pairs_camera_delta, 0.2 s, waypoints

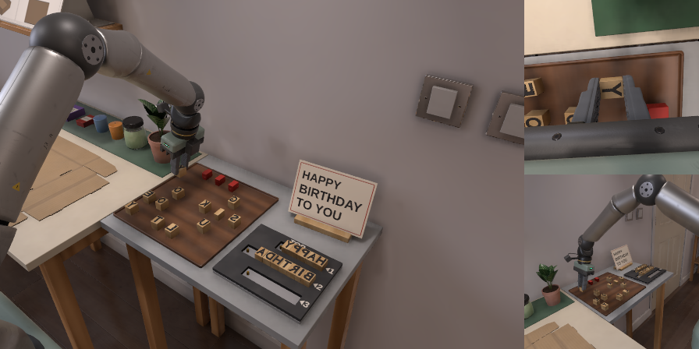R -223 -20 1090, -22 72 66, 59 -44 68, 25. Base. Camera 645, 2 -83 -56

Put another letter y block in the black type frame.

position x=+22 y=+2 z=-33 rotation rx=+0.4 ry=+0.2 rz=-0.2 grip=-25 | base forward=+0 left=+0 turn_left=+0.0
